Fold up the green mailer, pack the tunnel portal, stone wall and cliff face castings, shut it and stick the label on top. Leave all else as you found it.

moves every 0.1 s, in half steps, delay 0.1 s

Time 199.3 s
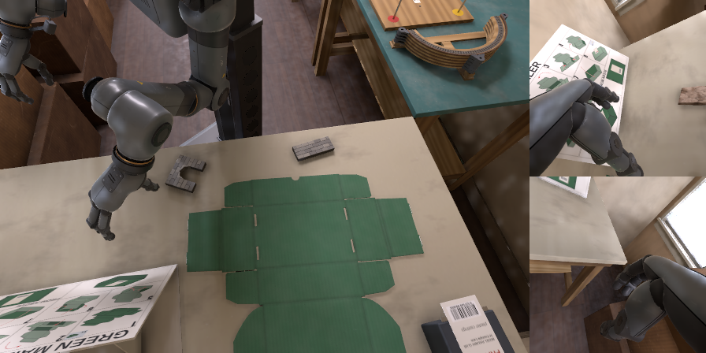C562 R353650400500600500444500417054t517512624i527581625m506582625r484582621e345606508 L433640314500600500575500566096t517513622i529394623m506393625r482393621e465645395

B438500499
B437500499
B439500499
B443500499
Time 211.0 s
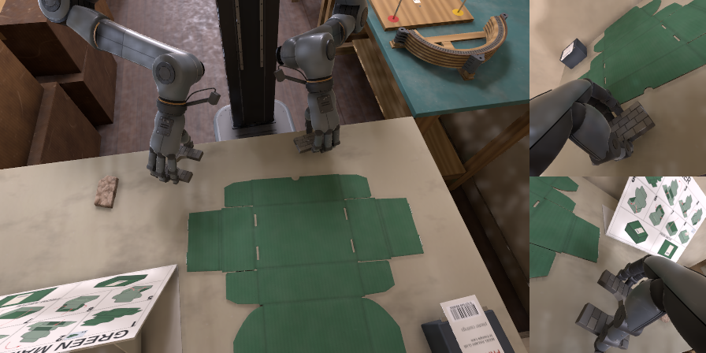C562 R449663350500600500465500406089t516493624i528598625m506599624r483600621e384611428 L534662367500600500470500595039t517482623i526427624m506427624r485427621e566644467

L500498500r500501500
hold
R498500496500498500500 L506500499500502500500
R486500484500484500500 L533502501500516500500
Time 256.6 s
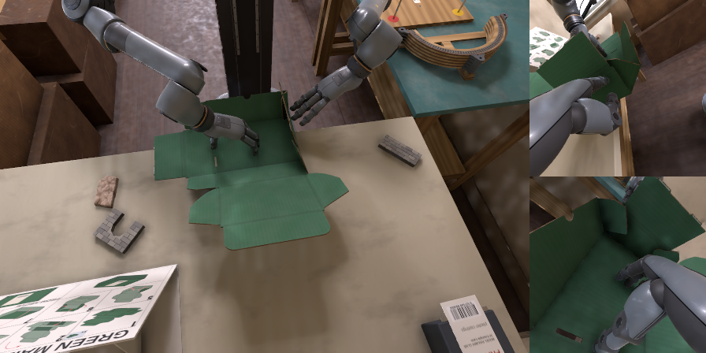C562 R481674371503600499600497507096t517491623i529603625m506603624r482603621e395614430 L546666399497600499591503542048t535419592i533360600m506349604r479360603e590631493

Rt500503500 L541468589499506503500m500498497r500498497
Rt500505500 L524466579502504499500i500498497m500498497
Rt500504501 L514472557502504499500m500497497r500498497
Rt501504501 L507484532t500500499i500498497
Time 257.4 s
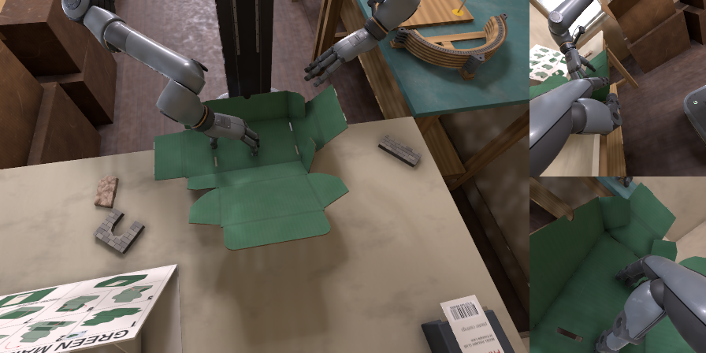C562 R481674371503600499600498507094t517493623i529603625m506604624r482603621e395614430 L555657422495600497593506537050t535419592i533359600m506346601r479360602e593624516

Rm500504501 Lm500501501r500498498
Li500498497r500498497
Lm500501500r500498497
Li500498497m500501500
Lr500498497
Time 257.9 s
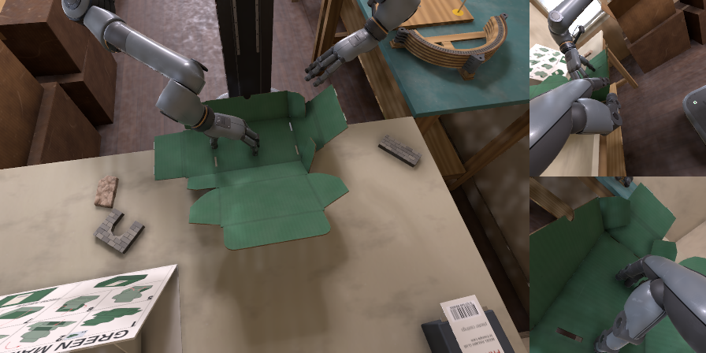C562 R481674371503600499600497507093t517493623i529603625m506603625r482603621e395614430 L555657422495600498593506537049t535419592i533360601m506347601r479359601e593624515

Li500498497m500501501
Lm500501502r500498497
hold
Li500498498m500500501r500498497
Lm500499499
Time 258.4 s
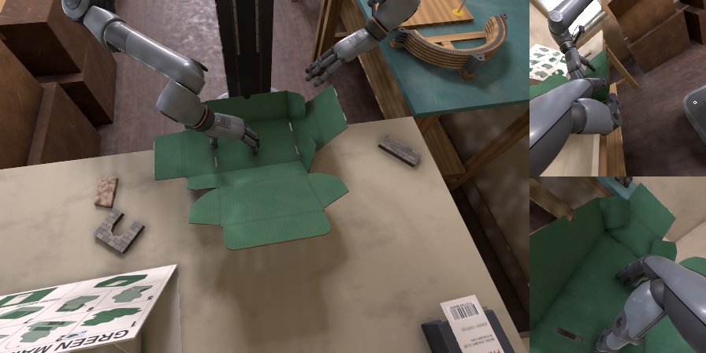C562 R481674371503600499600497507093t517493623i529603625m506603625r482603621e395614430 L555657422495600498593506537048t535419592i533361601m506348602r479360602e593624515

Lr500498497
Li500498497
Rm500504500 Lr500498497
hold
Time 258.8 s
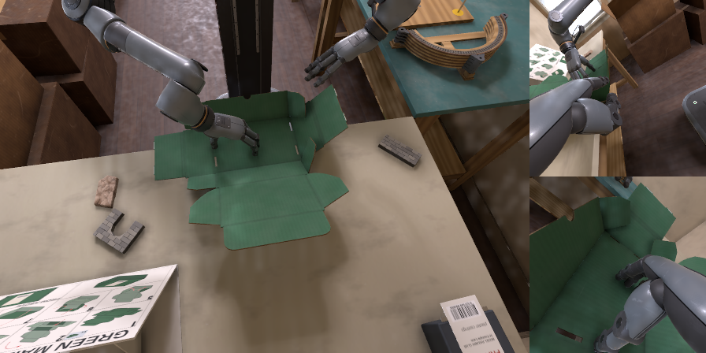C562 R481674371503600499600497507093t517493623i529603625m506603625r482603621e395614430 L555657422495600498593506537049t535419592i533360600m506347601r479361603e593624515

Rt500503501 Lr500498497
Li500498497
Lr500498497
Rt500502500
R496498500 Lt493537527i495544523m500551525r504536517
R489460500 Lt484577532i495542523m500557523r504540516
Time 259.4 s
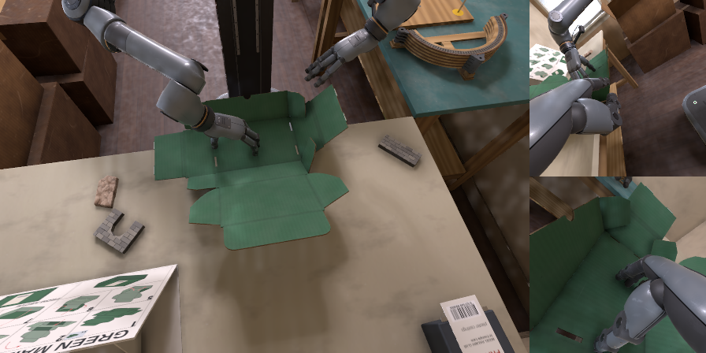C562 R481674371502600499600498507093t517494623i529603625m506604624r482603621e395614430 L555657422495600498593506537048t535420594i533362603m506349603r479363606e593624515

R475426493502502505500t500498500m500500501 L493496494t485570526i497528515m500538512r503530510
R451418489501506506500t500496500m500497500 L473484494500502500500t488555506i499507503m500509500r501506501
R432434484501508506500m500496500 L446472487501504497500
R421454478501510506500t500498500 L420464476501506497500t497515497i500499500
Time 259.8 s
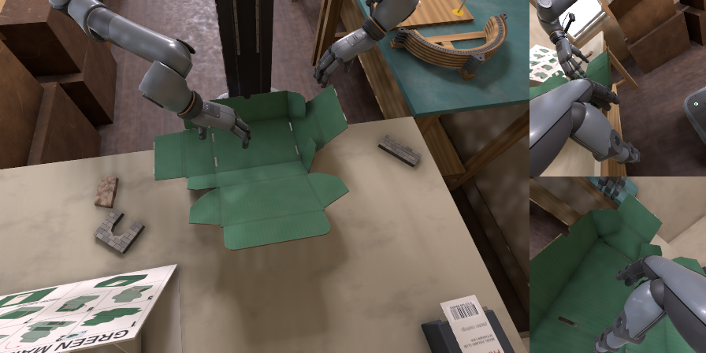C562 R473660369498600500600502504095t517492623i529603625m506605625r482603621e390608430 L552655420495600498593505536084t519499625i529399624m506398624r482398621e594625514

R419474474501510506500 L405460467502506499500i500498500e493522424
R421490474502508505500 L402460466500506500500e486524412
R422496471502508505500 L407466467500506500500e481520412
R420498467501508506500 L410476465500506500500e475516413
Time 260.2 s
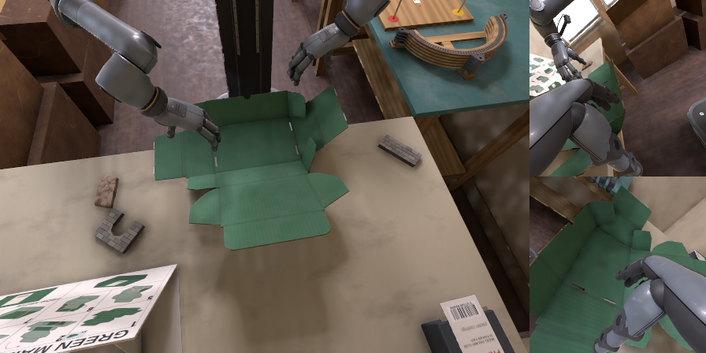C562 R455655364494600501600506497096t517491623i529603625m506603625r482603621e383601433 L531647414497600499595503532095t517509623i529398624m506398624r482397621e593629497

R417500460499510507500 L416486454500506500500e470512411
R419506455501510506500 L427496438498506501500e464508409
R421512443501510506500 L440504422499504503500e461500410
R425522433501510506500 L454506411499504503500e460492415
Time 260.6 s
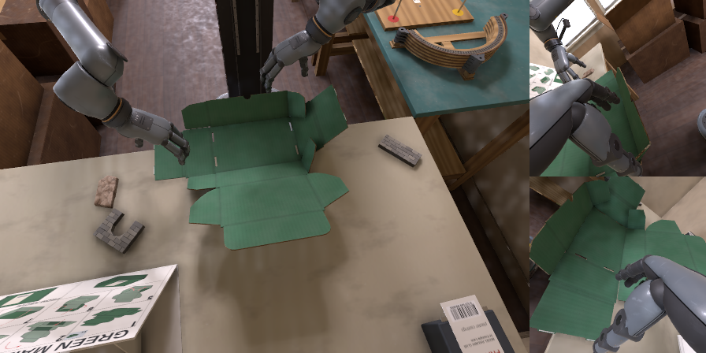C562 R437655355490599502599510490096t517491623i529603625m506603625r482603621e380597434 L514644402497600500596503528095t517509623i529398625m506398624r482397621e586631477

R431526432501510506500 L472514407500502500500
R441526436499510507500 L489528409
R459520452 L501544419499500498500
R480510474499502503500 L507562431498500496500
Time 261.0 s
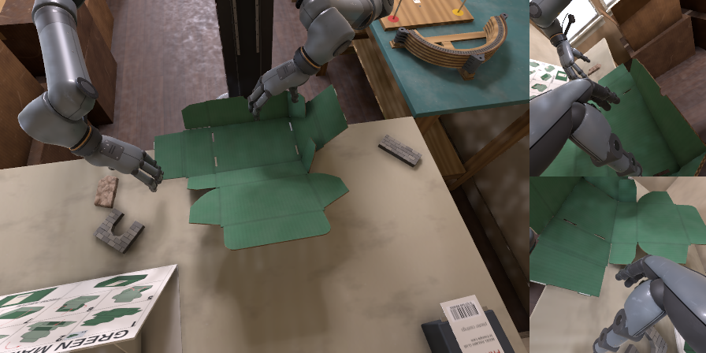C562 R422661341486599503597514483096t517491623i529603625m506603625r482603621e386598427 L508649382498600501596502526095t517509623i529398625m506398624r482397621e578628459

R494504492499502503500 L508580453
R497500499 L505594481
L503590497
L503572503
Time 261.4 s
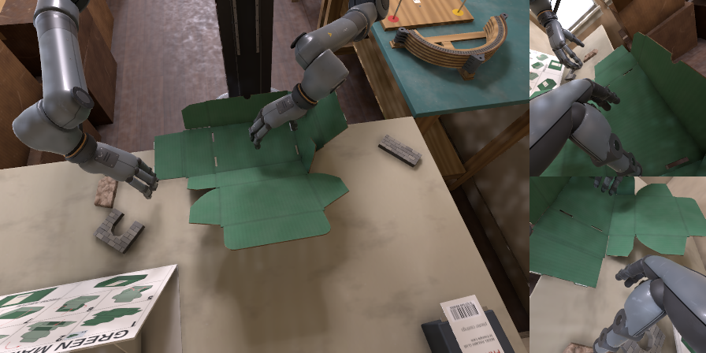C562 R420662338485599503597516482096t517491623i529603625m506603625r482603621e389599424 L509666374500600501597500526095t517509623i529398625m506398624r482397621e574628455

L503546501
L500526500500500500500
L503518501m500499501
L503518501
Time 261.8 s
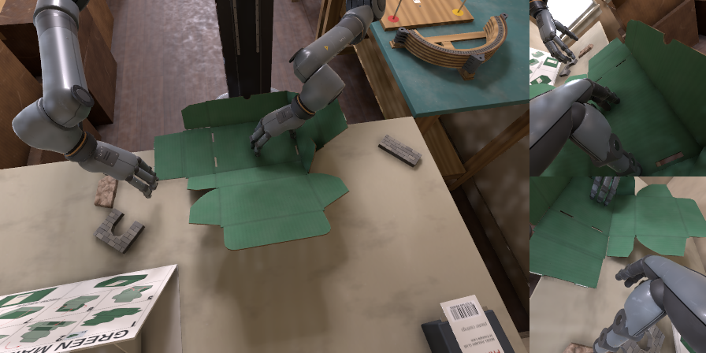C562 R420661339485599503597516482096t517491623i529603625m506603625r482603621e389598424 L509673374499600499597501526095t517509623i529398625m506398623r482397621e572630457

hold
Lm500498501
hold
Lm500497502
hold
R500504496
R499504494 Lm500496501
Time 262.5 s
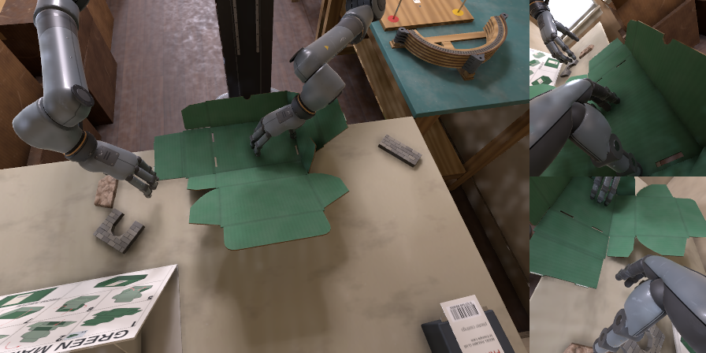C562 R420661339485599503597516482096t517491623i529603625m506603625r482603621e389599425 L509673374498600499597502526095t517509623i529398625m506398624r482397621e573630457

Lt500499499
hold
Lt500497500
Lt500494502m500496501
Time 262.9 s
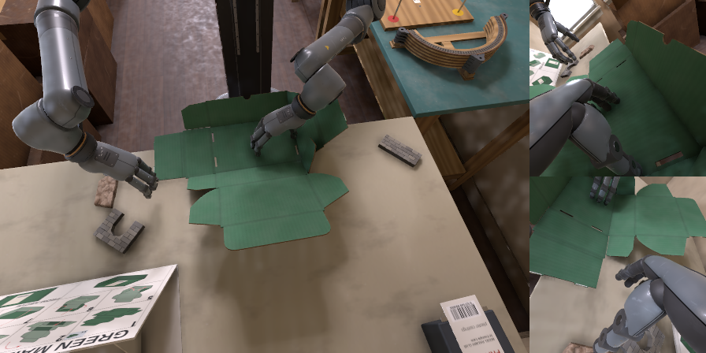C562 R420662338485599503597516482096t517491623i529603625m506603625r482603621e389599424 L509673374498600499597502526095t517510622i529398625m506398625r482397621e573630457

hold
Lt500494502m500495501
hold
Rt508503500i501506498m500507499r499506499
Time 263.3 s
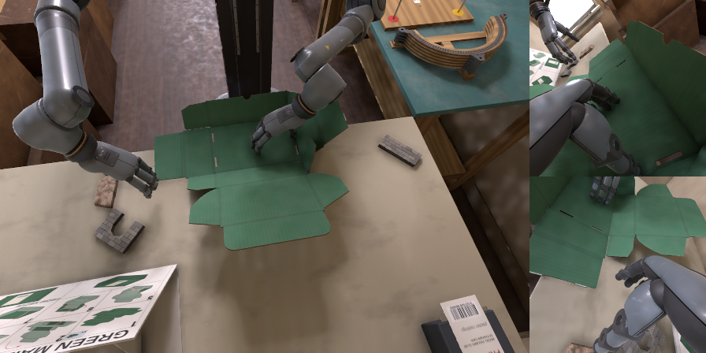C562 R420662338485599503597516482096t517491623i529603625m506603625r482603621e389599424 L509673374498600499596502526094t517508623i529398625m506397625r482397621e573630457

Rt509509502i500503499r499507498 Lt500496500
Rt509515503i500503499m500507499r499507498 Lt500497500m500496500
Rt509515502i500503499m500507498r499507497
Rt509517501m500507498r499507497
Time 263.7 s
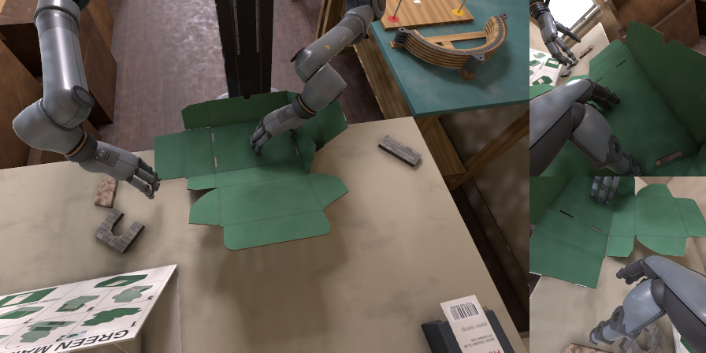C562 R421662338485599503597516482090t527502625i529607623m506611624r482610619e389599424 L509673374498600499597502526094t517507623i529398625m506397625r482397621e573630457

Rt507517500i500503499m500507498r499507497
Rt504517499i500503499m500507498r499507497 Lm500496500
Rt502517498i500503499m500507498r499507497
Rt501517497i500503499m500507497r499507496 Lm500496500
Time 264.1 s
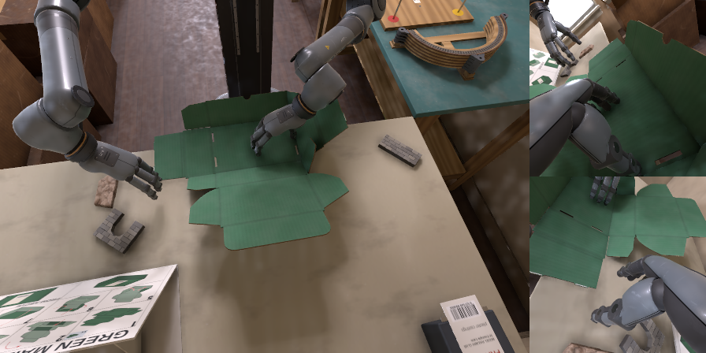C562 R420662339485599503597516482076t535523625i530611622m506620621r481620616e389599424 L509673374498600499597502526093t517507623i529398625m506397625r482397621e573630457

Rt500517496i500503499m500507497r499507496
Rt500517495i500503499m500507497r499506496
Rt500516494i500503499m500507497r499506496
Rt500516493i500503499m500507496r499506496
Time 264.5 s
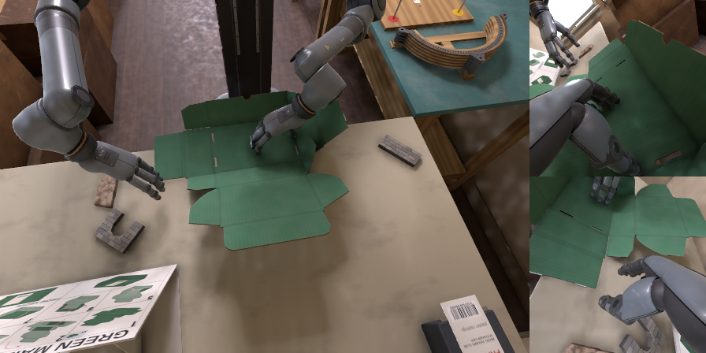C562 R420662339485599503597516482061t536544621i530614620m506629618r480628611e389599424 L509673374499600499597502526093t517507623i529398625m506397624r482397621e573630457

Rt500515492i500503499m500507496r499506495
Rt500514491i500503499m500507496r499506495
Rt500514490i500503498m500506495r499506495
R498504496t500513489i500503498m500506495r499506495
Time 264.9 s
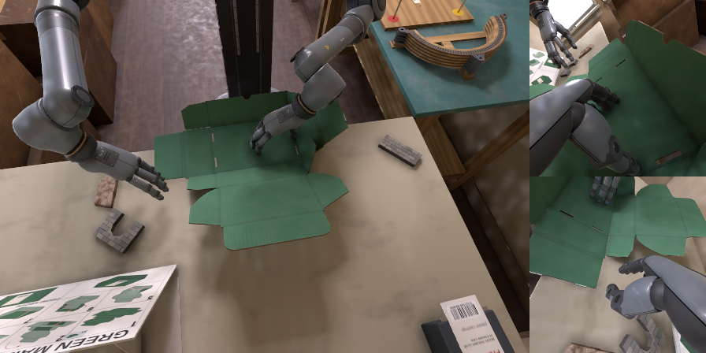C562 R420662339485599503597516482049t536562611i530617618m506638613r479636605e389599424 L509673374499600499597502526093t517507623i529398625m506397624r482397621e573630457

Rt500512488r499505495
Rt499511488i500503498m500502499r500504496
R500504496t499509490i500503498m500501500r500503497
Ri500504497m500501499
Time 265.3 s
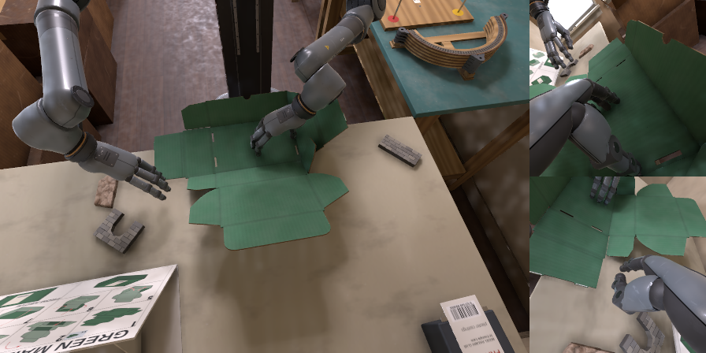C562 R420662338485599503597516482038t535577596i531621616m506643609r478642599e389599424 L509673374499600499597502526093t517507623i529398625m506397624r482397621e573630457

Ri500504497m500502499r500501499
Ri501505497r500501499
Ri501506496
Rt500500501m500502499
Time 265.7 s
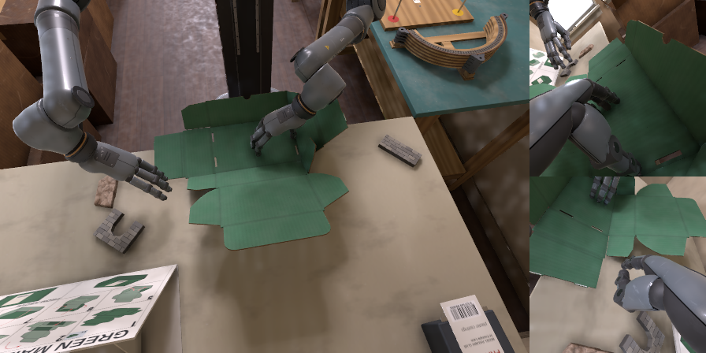C562 R420662338485599503597516482038t535581592i531627612m506645608r478644597e389599424 L509673374499600499597502526093t517507623i529398625m506397624r482397621e573630457

hold
Ri500502498m500502499
Rt500500501i500503498m500502498 Lm500497501
Ri500503497m500503498
Ri500502498m500503498
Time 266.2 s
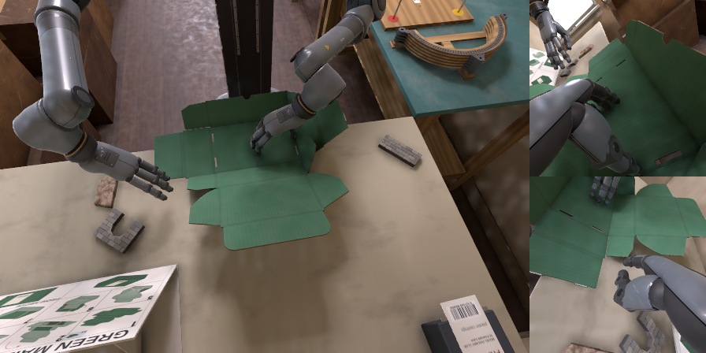C562 R420662338485599503597516482043t535581594i532632608m506648606r478644597e389599424 L509673374499600499597502526093t517507623i529398625m506397624r482397621e573630457

Ri500502498m500502498
Ri500503498m500502497
hold
Ri500502498
